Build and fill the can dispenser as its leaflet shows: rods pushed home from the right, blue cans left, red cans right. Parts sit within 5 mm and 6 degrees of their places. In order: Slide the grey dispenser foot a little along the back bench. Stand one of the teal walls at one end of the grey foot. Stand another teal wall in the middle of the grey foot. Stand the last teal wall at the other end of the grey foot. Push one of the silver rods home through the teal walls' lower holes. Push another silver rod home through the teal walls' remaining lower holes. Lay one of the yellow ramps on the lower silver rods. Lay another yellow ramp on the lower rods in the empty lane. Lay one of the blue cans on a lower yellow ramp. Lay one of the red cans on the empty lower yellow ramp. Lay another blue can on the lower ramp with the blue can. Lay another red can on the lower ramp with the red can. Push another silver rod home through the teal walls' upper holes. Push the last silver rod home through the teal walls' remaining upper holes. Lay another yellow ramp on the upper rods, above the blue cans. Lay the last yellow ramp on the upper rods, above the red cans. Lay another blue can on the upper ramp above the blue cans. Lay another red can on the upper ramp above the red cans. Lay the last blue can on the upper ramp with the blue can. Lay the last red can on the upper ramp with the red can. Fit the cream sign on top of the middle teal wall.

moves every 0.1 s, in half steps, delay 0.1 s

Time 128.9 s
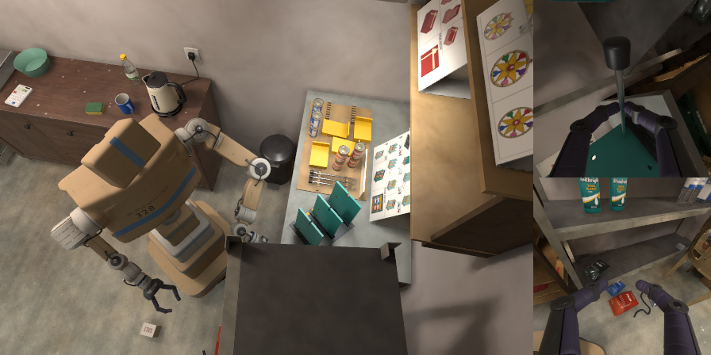C564 R391876280569552450445494417040t500471646i500528647e299823348 L510853326576553462467582547002t500510645i500491646e484797408

L507500504
L507500504
L507500504
L507498504
L504498504
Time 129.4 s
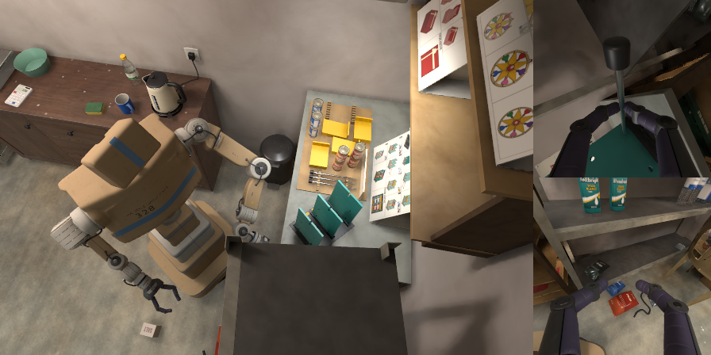C564 R391876280569552450445494417040t500471646i500528647e299823348 L512854326576553462467582547002t500510645i500491646e484797409

hold
hold
hold
L517500506502494496500
L538506510504488493500
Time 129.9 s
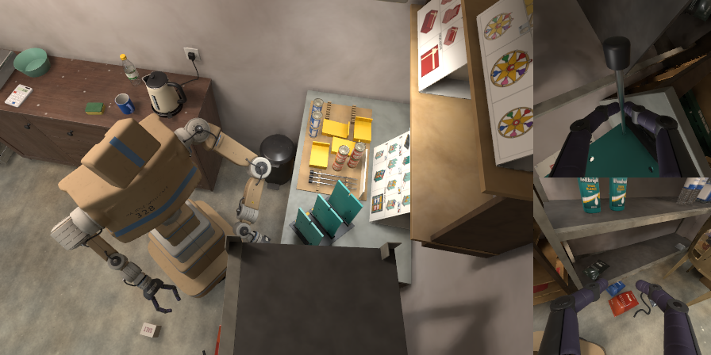C564 R391876280569552450445494417040t500471646i500528647e299823348 L513854327576553462467582547002t500510645i500491646e485797409

L549510513506484492500
L552510517506484492500t500487494
L554506527505488494500
L549502531503494495500
L542500532
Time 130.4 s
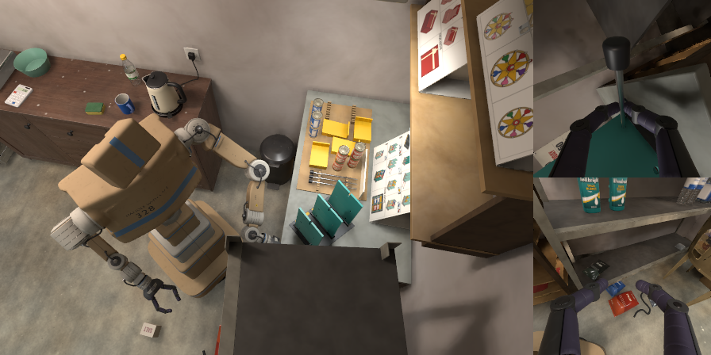C564 R391876280569552450445494417040t500471646i500528647e299823348 L527857332583549475466582547002t500509645i500491646e483798407

L532498525
L517496515
L505496507
hold
hold
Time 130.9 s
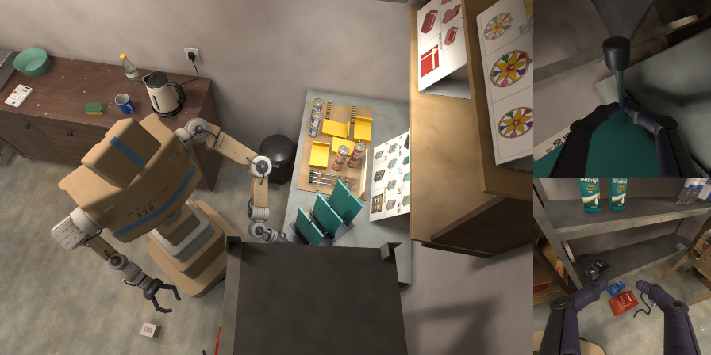C564 R391876280569552450445494417040t500471646i500528647e299823348 L533857336584548475467582547002t500509645i500491646e485797411

L503496504
L507498508
L509498509501498498500
L509498509
hold
hold
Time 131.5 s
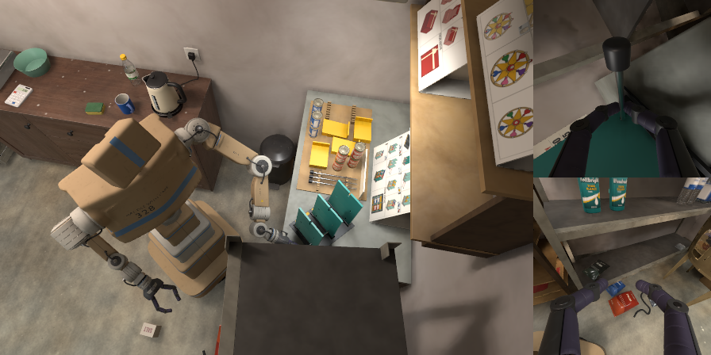C564 R391876280569552450445494417040t500471646i500528647e299823348 L535857337584548476467582547002t500509645i500491646e485797411

hold
L509496509
L520496519
L521496520
L517498515e507492508
